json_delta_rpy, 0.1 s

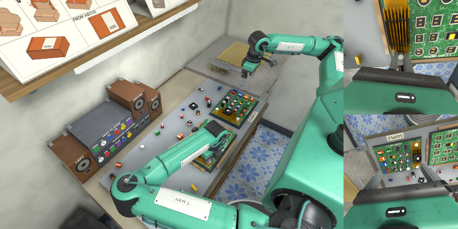R 424 -382 237, 1 0 -100, 0 100 0, 110. L 383 15 56, 0 0 -100, -26 -96 0, 15. Base. Camera 199 467 867, 45 -52 -73, -78 -62 -4

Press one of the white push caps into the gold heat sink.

{"left": {"grip": 0.28}}
